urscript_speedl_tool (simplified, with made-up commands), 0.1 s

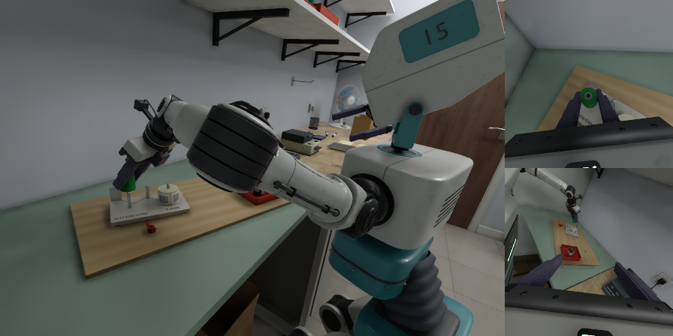R 342 142 861, -94 34 -10, -22 -33 92, 128. L -311 293 589, -59 78 22, 34 0 94, 37. Base. Camera 402, 3 36 93, 100 -9 0

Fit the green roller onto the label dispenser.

right: speedl(in_tool([0.000, 0.000, 0.000, 0.00, 0.00, 0.00]), a=5)
right: rq_move(0)
left: speedl(in_tool([-0.071, 0.000, 0.093, 0.00, 0.00, 0.00]), a=5)
left: rq_move(254)
set_base([0.000, 0.000, 0.00])
